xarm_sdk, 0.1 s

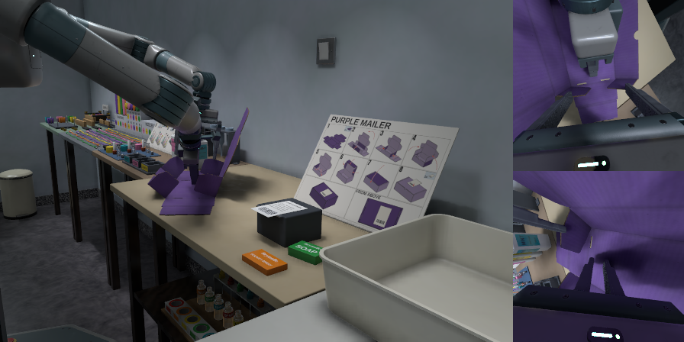R 574 174 23, 16 55 -82, -22 -79 -57, 23. L 587 223 103, -13 3 -99, -95 27 13, 128. Base. Camera 312 -1297 386, 31 92 -22, 95 -32 0
right.set_servo_cartesian([573.9, 173.8, 23.2, -145.0, -0.1, -15.6])
right.set_gripper_position(149)
left.set_servo_cartesian([587.1, 223.4, 103.1, 172.3, -0.1, -105.7])
left.set_gripper_position(850)
base.move(0.0, 0.0, 0.0)

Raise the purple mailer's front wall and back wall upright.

right.set_servo_cartesian([573.8, 173.6, 11.5, -145.4, 0.0, -15.8])
right.set_gripper_position(162)
left.set_servo_cartesian([560.8, 231.8, 91.4, 170.6, -0.1, -105.6])
base.move(0.1, -0.2, 0.0)
